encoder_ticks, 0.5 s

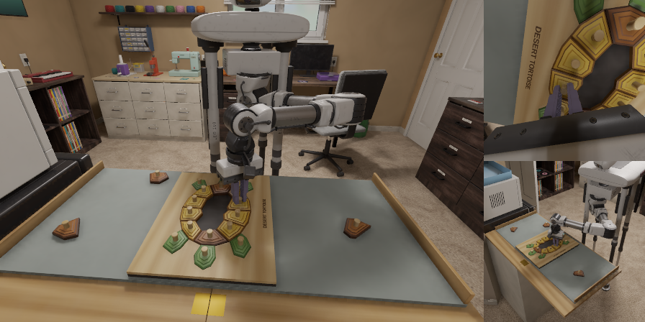R joints -45 96 84 121 82 92 85, 636 -114 49, 0 0 -100, 32 -95 0, 13. Torso joints 512. Base. Camera 1147 -193 449, -86 14 -48, 16 99 1
1537,3137,3000,3423,2978,3099,3011,13,512,0,0,2048

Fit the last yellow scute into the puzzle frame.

1535,3136,3002,3426,2979,3098,3010,29,512,0,0,2048
